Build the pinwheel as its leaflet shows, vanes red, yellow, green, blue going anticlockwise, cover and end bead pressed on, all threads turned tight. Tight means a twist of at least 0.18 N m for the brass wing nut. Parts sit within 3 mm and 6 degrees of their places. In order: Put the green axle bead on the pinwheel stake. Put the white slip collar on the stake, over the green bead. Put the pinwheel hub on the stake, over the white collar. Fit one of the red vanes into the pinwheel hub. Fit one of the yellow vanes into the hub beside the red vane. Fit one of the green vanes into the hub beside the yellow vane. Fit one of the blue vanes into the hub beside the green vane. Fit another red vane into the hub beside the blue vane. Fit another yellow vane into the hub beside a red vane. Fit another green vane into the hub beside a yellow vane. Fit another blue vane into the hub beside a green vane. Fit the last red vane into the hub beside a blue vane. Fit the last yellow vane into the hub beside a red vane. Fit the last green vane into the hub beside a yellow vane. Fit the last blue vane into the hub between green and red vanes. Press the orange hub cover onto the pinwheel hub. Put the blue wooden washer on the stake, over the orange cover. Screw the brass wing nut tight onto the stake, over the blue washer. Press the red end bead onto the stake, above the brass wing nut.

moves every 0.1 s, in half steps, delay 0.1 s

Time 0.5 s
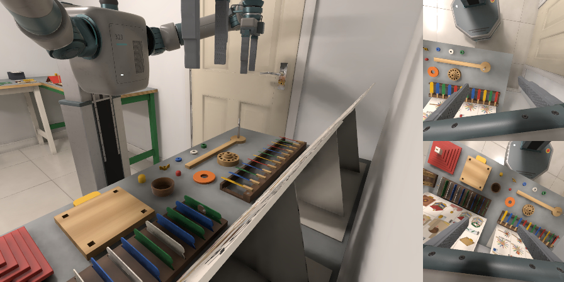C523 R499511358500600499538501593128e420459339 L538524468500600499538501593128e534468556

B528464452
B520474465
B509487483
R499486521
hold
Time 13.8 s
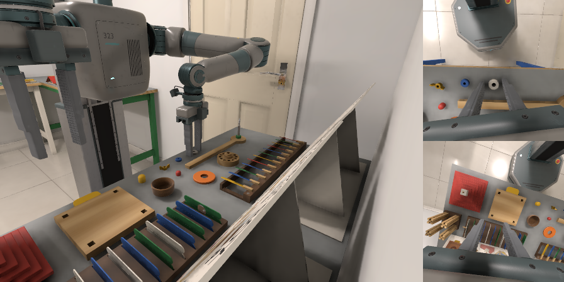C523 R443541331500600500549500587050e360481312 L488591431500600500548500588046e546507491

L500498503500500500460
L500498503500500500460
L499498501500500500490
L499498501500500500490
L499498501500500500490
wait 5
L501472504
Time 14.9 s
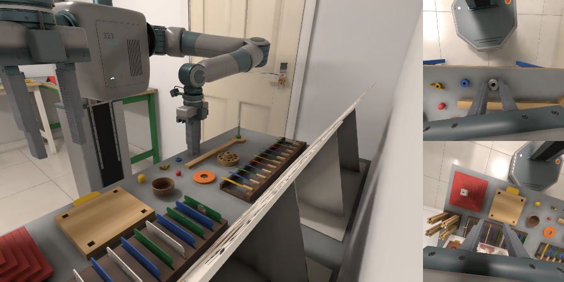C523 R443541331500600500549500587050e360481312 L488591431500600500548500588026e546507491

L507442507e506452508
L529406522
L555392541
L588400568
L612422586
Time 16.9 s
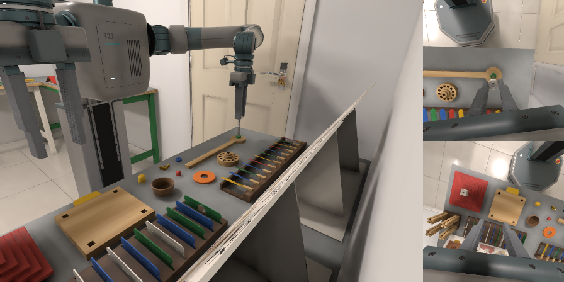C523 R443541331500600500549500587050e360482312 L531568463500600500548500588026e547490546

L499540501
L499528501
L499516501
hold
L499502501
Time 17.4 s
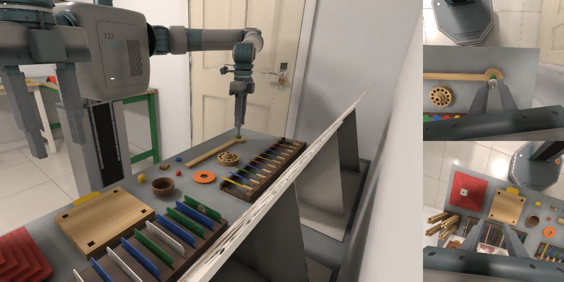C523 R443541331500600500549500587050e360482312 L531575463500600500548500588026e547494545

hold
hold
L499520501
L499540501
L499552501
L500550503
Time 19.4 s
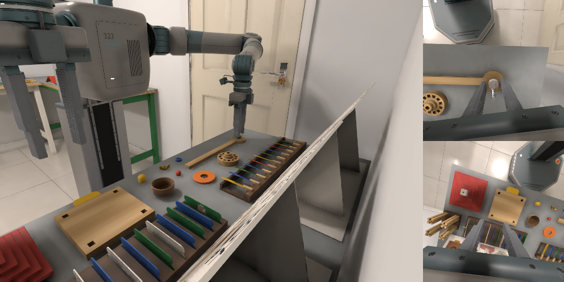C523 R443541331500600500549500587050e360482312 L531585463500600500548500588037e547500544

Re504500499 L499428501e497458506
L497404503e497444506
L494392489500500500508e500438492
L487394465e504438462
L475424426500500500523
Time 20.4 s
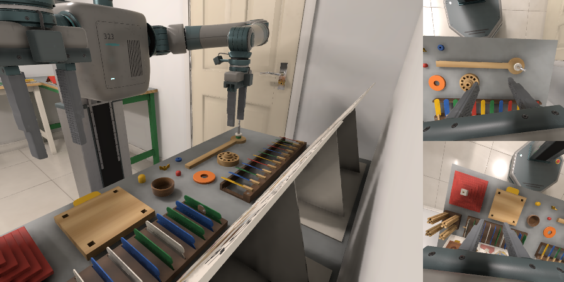C523 R443541331500600500549500587050e360482312 L524565437500600501547499588089e550487521

L459564378497500500500
L472570420
L486560459
L494538486
hold
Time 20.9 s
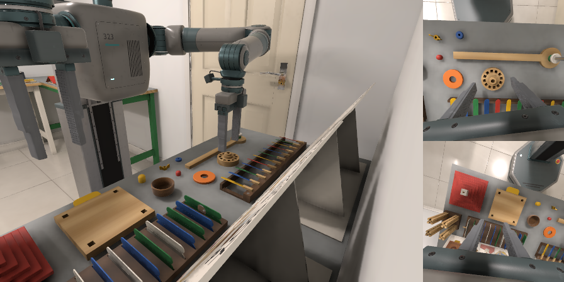C523 R443541331500600500549500587050e360482312 L517577417500600501547500588090e547495496

L499504501
hold
hold
L500518503
L500534503
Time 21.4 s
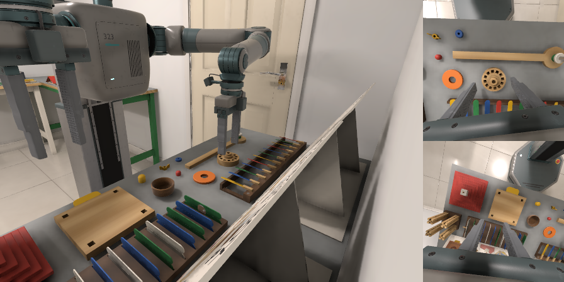C523 R442541331500600500549500587050e360482312 L517579417500600500548500588090e547496495

L500548503
L500548503
L499546501
L499538501
L499526501
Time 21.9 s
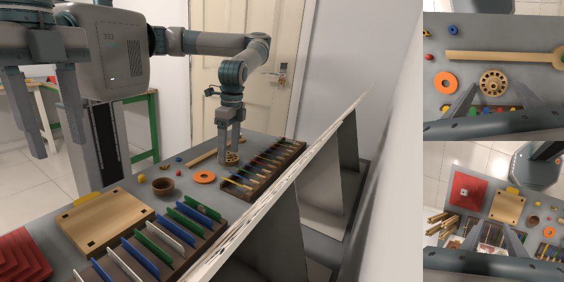C523 R443541331500600500549500587050e360482312 L517588417500600500547500588090e547502495

hold
hold
L500500503500500500460
L500498503500500500460
L500498503500500500460
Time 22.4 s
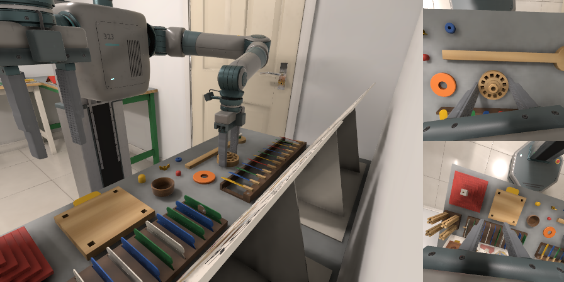C523 R443541331500600500549500587050e360482312 L517591417500600500548500588073e547504494

L500498503500500500490
L500498503500500500490
L499498501500500500490
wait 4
L499474504
L502446510
Re504502499 L508410530499502499500e509440531
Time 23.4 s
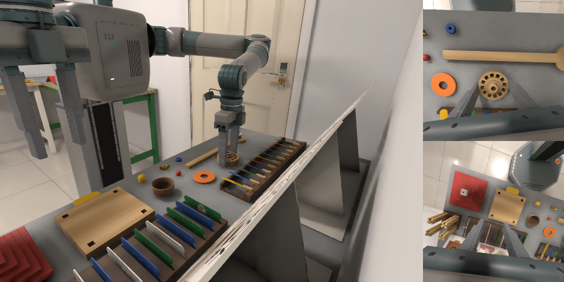C523 R443541331500600500549500587050e360482312 L517589417500600500548500588073e547504494

L515392556500506500500e512430559
Re503494500 L527398593500510500500e516432596
L535418622501512501500e515448626
L542436641501514501500e510460645
L545448649501514501500e502468657
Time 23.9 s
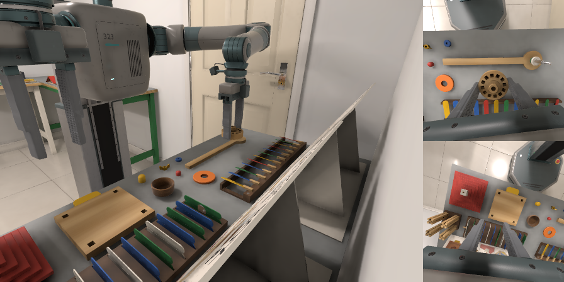C523 R443541331500600500549500587050e360482312 L522570431500600499552500585073e549491508

L544450648500516500500
L541456642501514499500
L532476614503512500500
L523500583503508500500
L512510545
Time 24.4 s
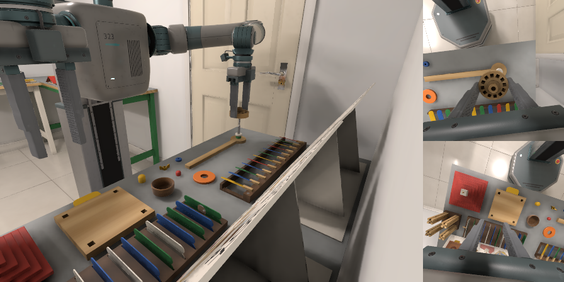C523 R442541331500600500549500587050e360482312 L530562459500600499560500580073e548486540

hold
L502502507
hold
hold
L499520504
L497542503
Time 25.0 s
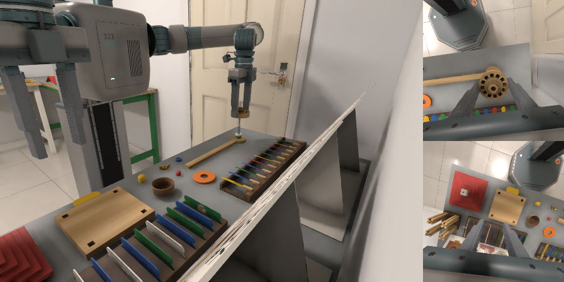C523 R443541331500600500549500587050e360482312 L531564462500600500561500579073e547488546

L497554503
L499550501
L499538501
L499528501
L499516501
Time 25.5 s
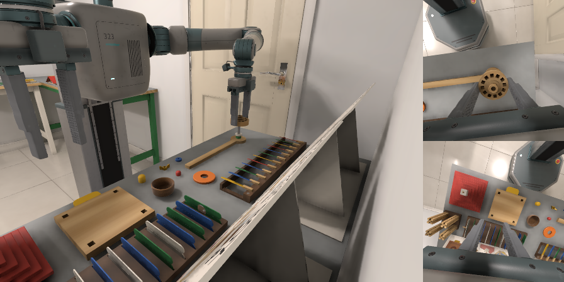C523 R443541331500600500549500587050e360482312 L531573463500600500561500579073e547493545

hold
hold
hold
hold
L499516501
L499532501e503516497
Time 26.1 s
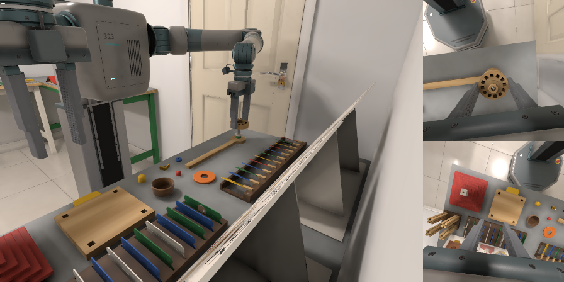C523 R443541331500600500549500587050e360482312 L531575463500600500561500579073e547494545

L499542501e504520496
L500540503e501518496
hold
L500512503
L499502501
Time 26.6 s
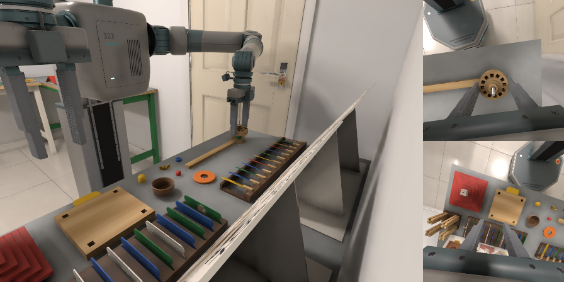C523 R443541331500600500549500587050e360482312 L531582463500600500561500579073e547497544

hold
hold
L499498501500500500510
hold
hold
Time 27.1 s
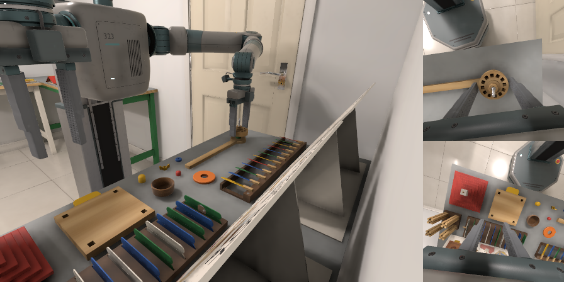C523 R443541331500600500549500587050e360482312 L531582463500600500561500579083e547498544

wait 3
L500496503
L500476503
L500450503
L499422501
L501404499500500500493
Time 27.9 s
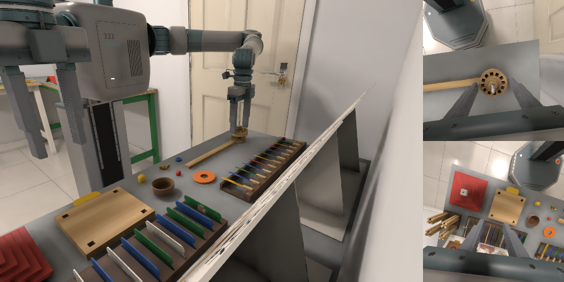C523 R443541331500600500549500587050e360482312 L531578463500600500561500579083e547496544

L518400484
L539412465500500500487e502450472
L567448436e509472445
L590486415500502500486e513490421
L606516402e514508405
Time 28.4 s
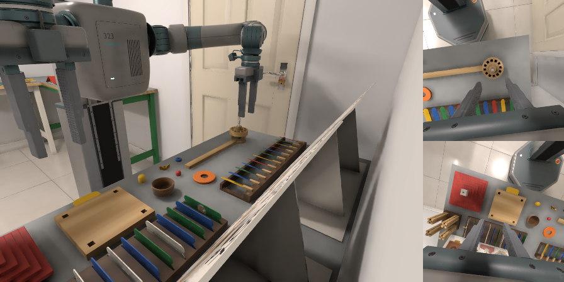C523 R442541331500600500549500587050e360481312 L538562456500600500561500579049e547487542

L613528397500502500486
L614534396499500499500
L614536396499500499489
L608546402
L597558413
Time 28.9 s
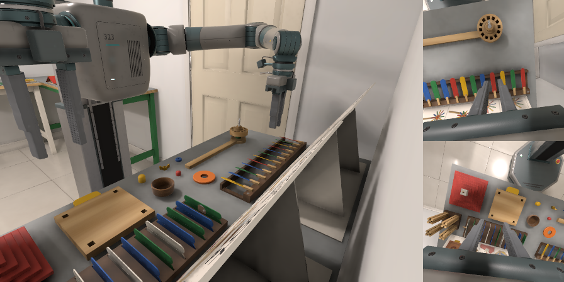C523 R443541331500600500549500587050e360482312 L561567435499600501562500579023e550490521

L571566438
L543564464
L520546485
hold
hold
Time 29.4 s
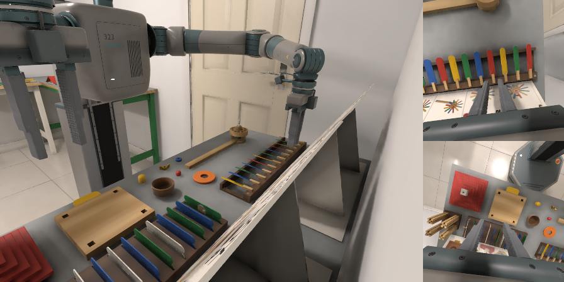C523 R443541331500600500549500587050e360482312 L573579424499600500562500579023e549498506

hold
hold
hold
L499512504
L499522504
L499530504
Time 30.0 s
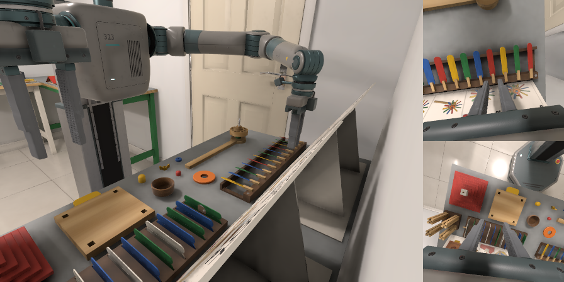C523 R443541331500600500549500587050e360482312 L573580424500600500562500578023e549499505

L500530503
L499520501
hold
L499502501
L500500503500500500477
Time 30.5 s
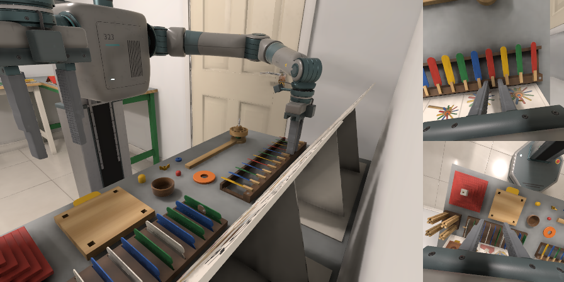C523 R443541331500600500549500587050e360482312 L573585424500600500562500579023e549502505

hold
hold
hold
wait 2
L499472501
L497442503
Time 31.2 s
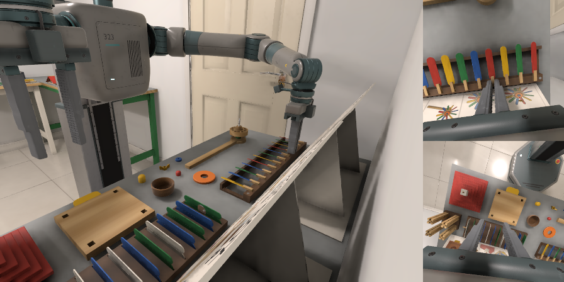C523 R443541331500600500549500587050e360482312 L573585425500600500562500578007e549502505

Re504498499 L487400510499490499500e502440516
L471378522500474500500
L444382544500446500500
L418404562500422500500
L400438575501402501500
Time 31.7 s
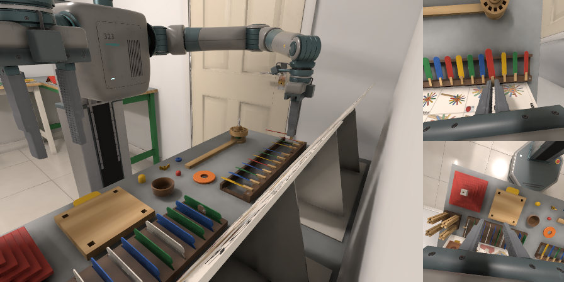C523 R442541331500600500549500587050e360482312 L569568427501600500552500586007e549491510

L390466583500394503500
L386486584500390503500e497480578
L383496584500388503500e496484574
L383500584500386503500e493482568
L383504584500386503500
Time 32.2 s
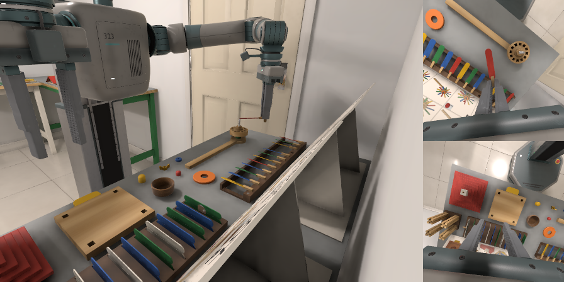C523 R443541331500600500549500587050e360482312 L548560442501600500483501598007e549484527

L388512581500390503500
L412528565500416503500
L441544544500444503500
L469538523500470503500
hold
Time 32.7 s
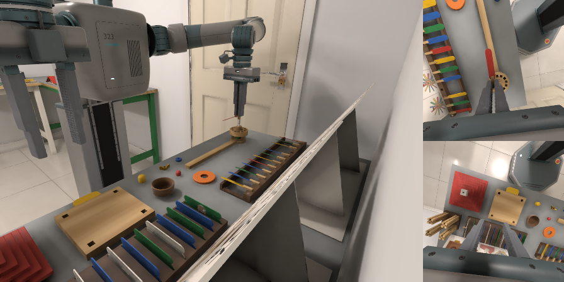C523 R442541331500600500549500587050e360482312 L528563456501600500425501566007e548484538

L494508506500496500500
L497502503
hold
hold
L499516501
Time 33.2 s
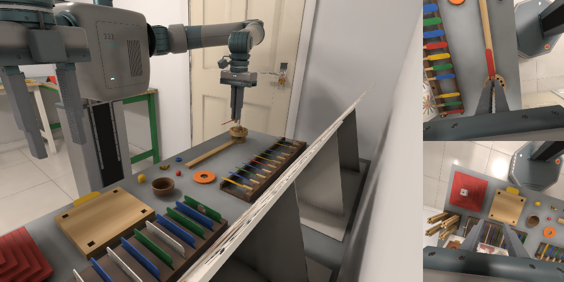C523 R443541331500600500549500587050e360482312 L527566457500600500422500562007e548486538

L497534503
L497548503
L499548501
L499542501
L499530501
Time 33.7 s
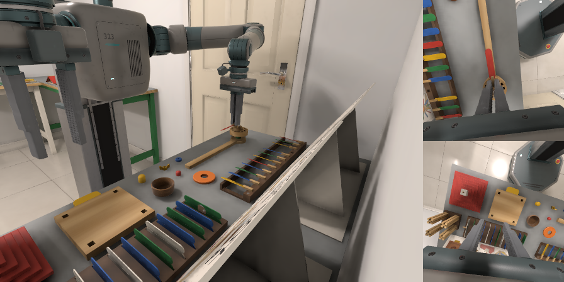C523 R443541331500600500549500587050e360482312 L526573457500600500422500562007e548490538

L500518503
hold
L500502503
hold
hold
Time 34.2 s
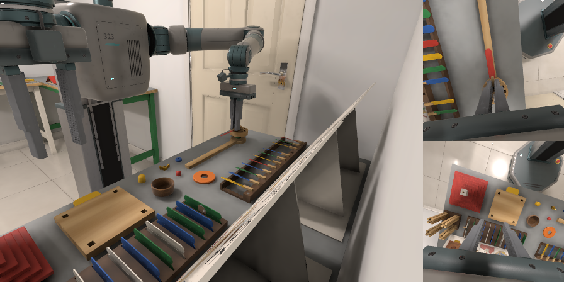C523 R443541331500600500549500587050e360482312 L526577457500600500422500562007e549492537

L497498503500500500510
L497498503500500500507
hold
hold
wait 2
L500484503e499486496
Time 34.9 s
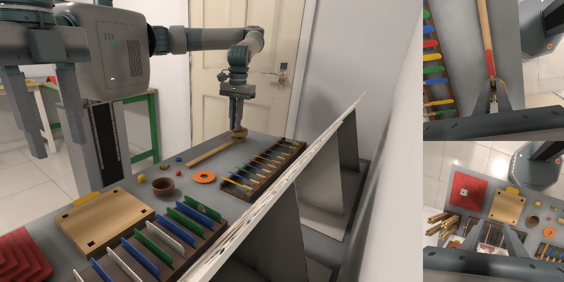C523 R443541331500600500549500587050e360482312 L526577457500600500422500562014e549492537

L500460503e497470497
L507428498500506500500
L518404493500516500500
L543412478500538500503
L576448462500568500500
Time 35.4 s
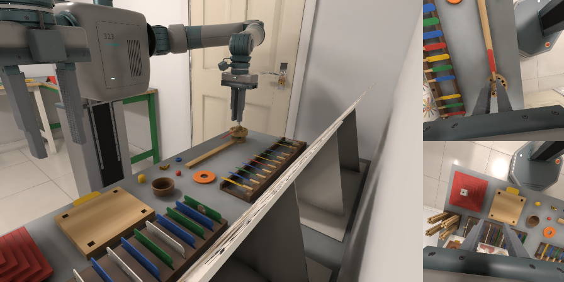C523 R443541331500600500549500587050e360482312 L528566456500600500425500566014e548486538

L602488449500590500500
L618514444500604500500e508516452
L623524441500608500503
L623528441499610499500
L625528440499610499500
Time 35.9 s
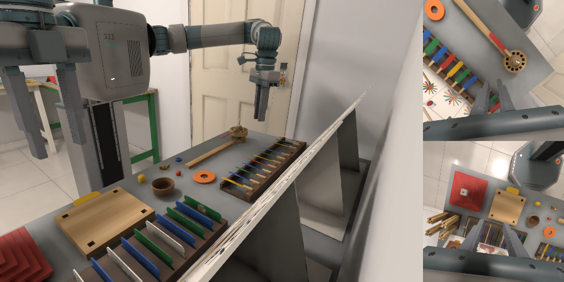C523 R443541331500600500549500587050e360482312 L549564446499600500479499598020e549486531

L623532441499610499500
L623544441499608499500
L614554445497600497500
L583564460499574496503
L552564478499546496500
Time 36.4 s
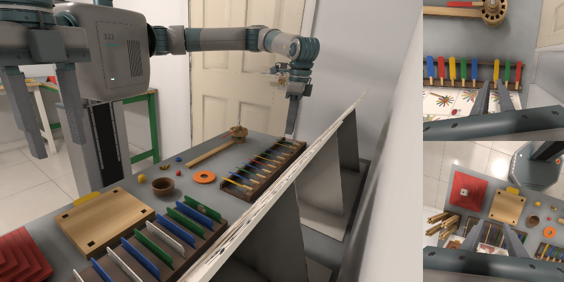C523 R443541331500600500549500587050e360482312 L574572433498600500550501586020e550493516

L522548491
L508526500
hold
hold
hold
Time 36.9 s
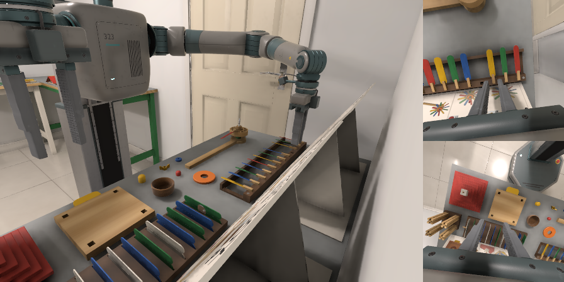C523 R443541331500600500549500587050e360482312 L578580432500600500562500578023e550498511

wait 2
L500510503e500500492
L500520503
L500528503
L500528503
L500520503
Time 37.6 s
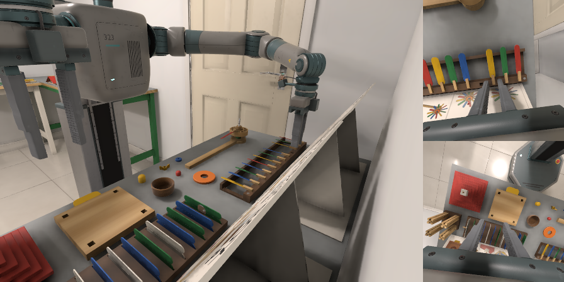C523 R443541331500600500549500587050e360482312 L578582431500600500562500578023e550499511

hold
hold
L499500501500500500477
hold
hold
